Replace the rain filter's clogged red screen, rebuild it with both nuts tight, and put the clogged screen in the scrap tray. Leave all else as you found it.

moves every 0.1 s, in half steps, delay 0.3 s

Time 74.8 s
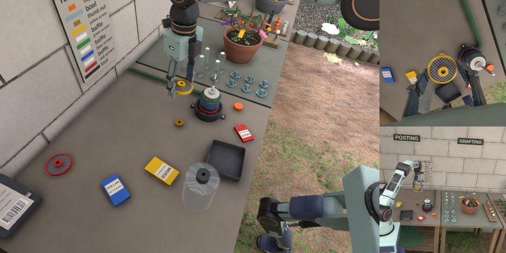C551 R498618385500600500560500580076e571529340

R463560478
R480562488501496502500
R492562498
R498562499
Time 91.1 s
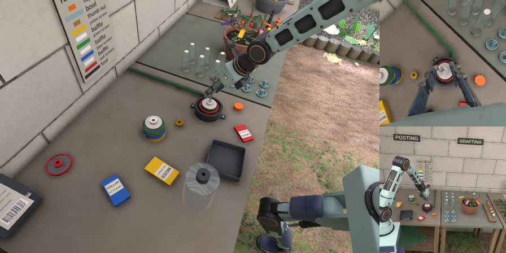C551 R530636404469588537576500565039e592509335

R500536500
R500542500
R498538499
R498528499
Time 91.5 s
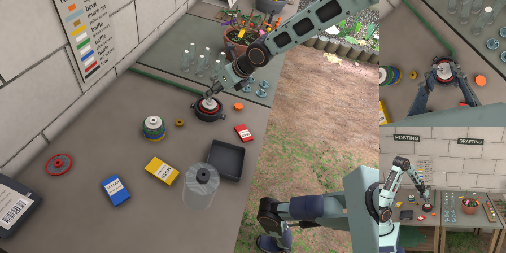C551 R531639404469588537576500565039e591510335

R500516500
hold
hold
R500500500500500500477
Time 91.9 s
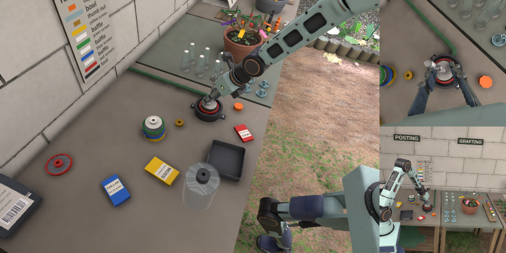C551 R530646404469588537576500565039e587514338

hold
hold
hold
hold
hold
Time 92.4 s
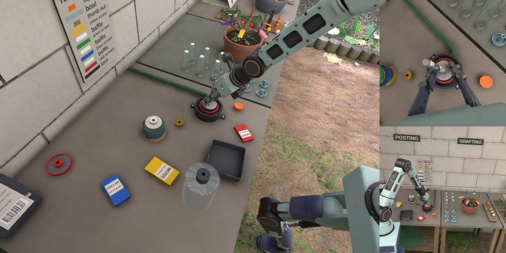C551 R530647404469588537576500565033e586515339

hold
R500502500500500500490
hold
hold
hold
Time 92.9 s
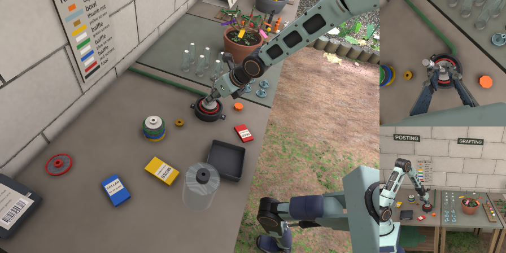C551 R530647404469588537576500565023e586515339

hold
R500476500
R500450500
R500426500
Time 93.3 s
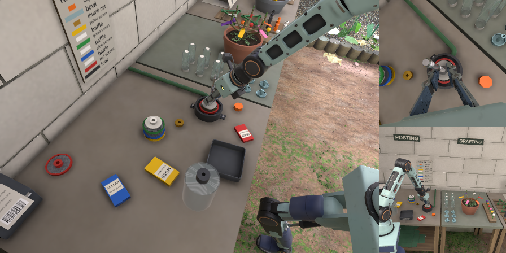C551 R530647404469588537576500565023e586515339

R499416502
R498412501
R500412500
R500412500
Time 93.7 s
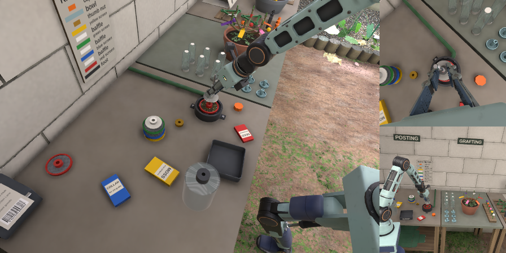C551 R530635404469588537576500565023e591509335

R498412501
R489416503
R476432504500498500500
R448486509500494500500e482512520
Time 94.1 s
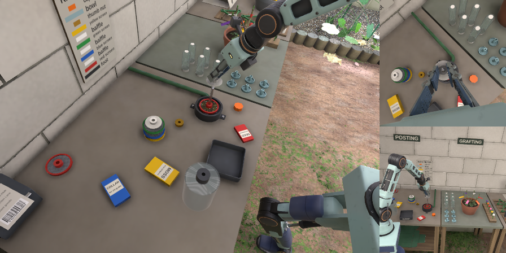C551 R530615404469588537576500565023e599502328

R420544514500492500500e452538547
R405576516500490500500
R405580514502490501500
R411578513501490502500
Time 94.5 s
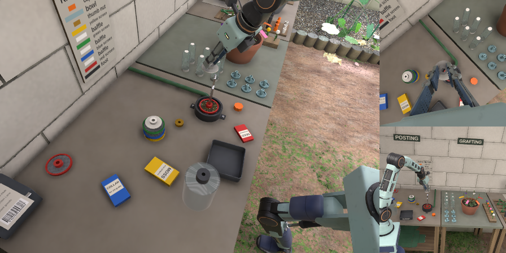C551 R523606405468588536575500567023e601500326

R415578515501490502500
R433576511501492502500
R453572506
R474570503501498502500
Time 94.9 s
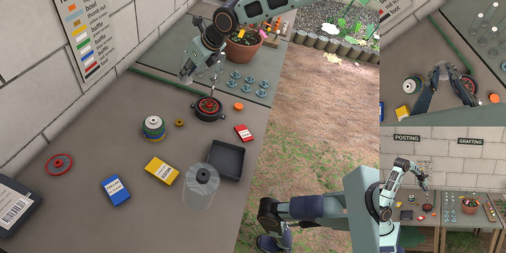C551 R502623408466588533569500572023e586514337

R487568503
R496568501
R498568499
R500564500
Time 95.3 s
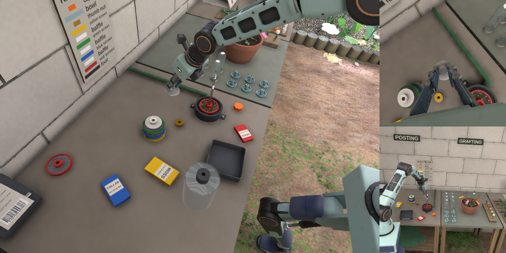C551 R493639410465588532567500574023e576526343

R500558500
R500542500
R500526500
R502512501
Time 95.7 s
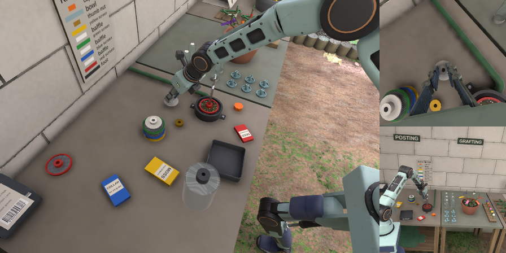C551 R493653410464588532567500574023e571534345

hold
hold
R502502499498498499517
hold
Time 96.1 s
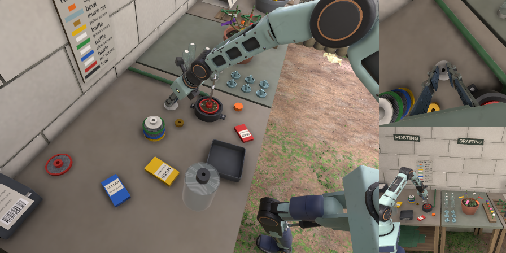C551 R492658410464587533567500574023e569538346

R502500501500500500500
hold
hold
hold
hold
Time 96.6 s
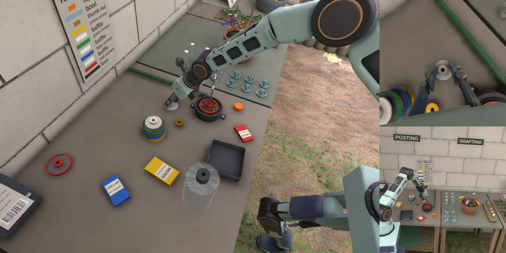C551 R493658410464588532567500575040e569538347

hold
R500478500
R500452500
R506432500
R516424496500502500500
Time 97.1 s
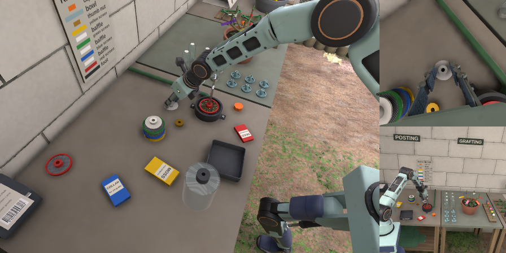C551 R493658410464588532567500575040e569538347

R537418493500504500500
R558416491498506499500
R573416491498508499500
R578418488501508498500
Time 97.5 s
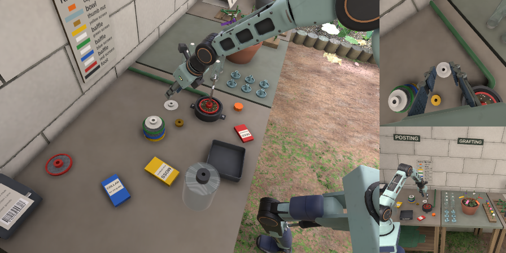C551 R495642409464587533567500574040e574529344

R578418488501508498500
R578420488498510499497
R580424488498510499500
R573440489499508498500
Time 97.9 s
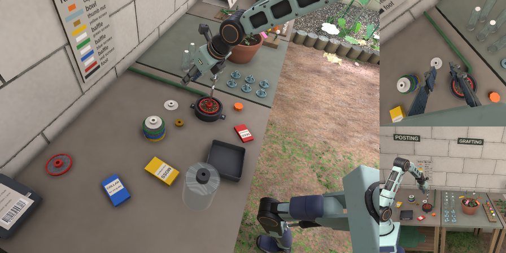C551 R511624407466587535571500570040e586513336

R556484492499506498500
R536530495
R519556499
R504562499
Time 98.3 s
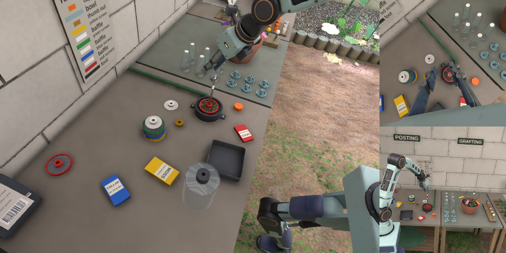C551 R527610404468587537576500565037e600501327

R498564499
R500564500
R500562500
R500562500
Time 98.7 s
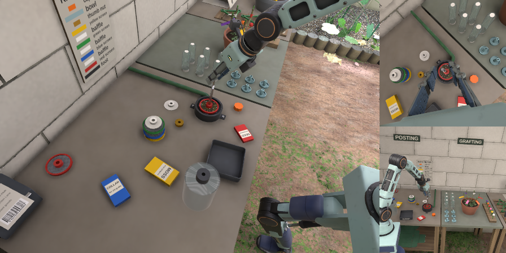C551 R530622404469588536576500565037e599502329

R500564500
R501564498
R500560500
R500554500
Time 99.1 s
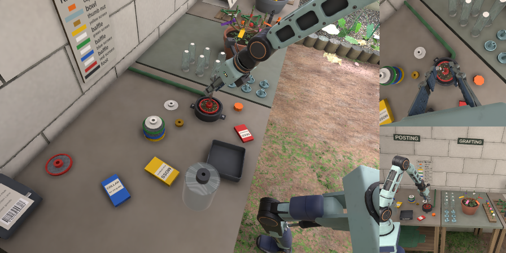C551 R530635404469588537576500565037e593508334

R500540500
R502524501500502500480
R500510500
hold
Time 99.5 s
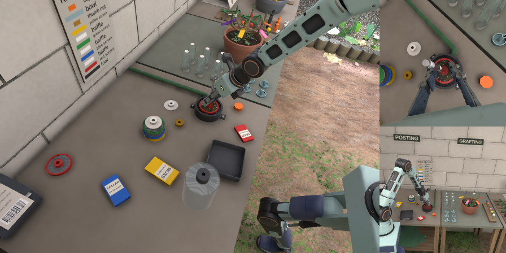C551 R530648404469588536576500565037e586515339

hold
hold
hold
R502500501500500500490
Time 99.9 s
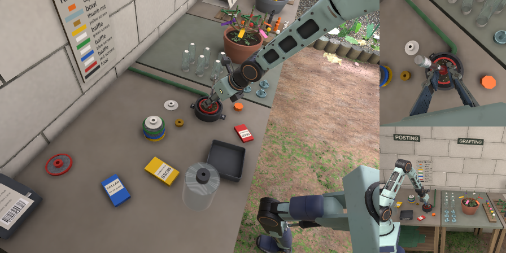C551 R530650404469588537577500564023e584517340

hold
R500500500
hold
hold
hold
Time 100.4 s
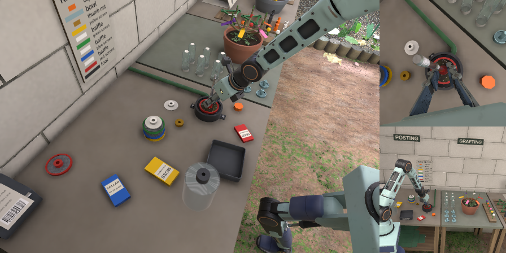C551 R530650404469588537577500564023e584517340

hold
R500474500
R500448500
R501426498
R500416500
R499408502
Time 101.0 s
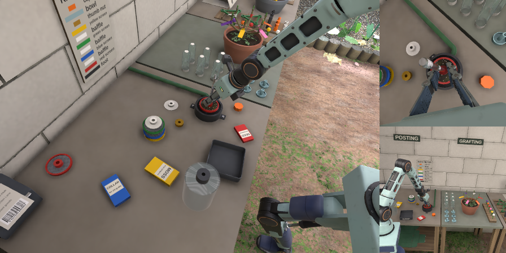C551 R530646404469588537577500564023e585515339

R500410500e548462474
R500412500
R499410502
R498410499
